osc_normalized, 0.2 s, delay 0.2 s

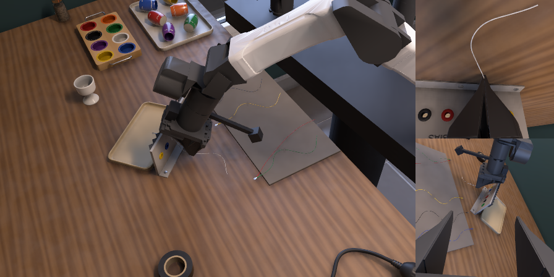R 216 -233 1013, 71 64 -31, 66 -45 60, 75. L 496 -27 819, 39 -29 -87, 59 81 -1, 0. Camera 713 549 1547, -27 -61 -75, -86 50 -10

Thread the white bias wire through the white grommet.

[0.000, 0.000, 0.000, 0.000, 0.000, 0.000, -1.00, 0.027, -0.054, 0.060, -0.032, -0.036, -0.016, 1.00]
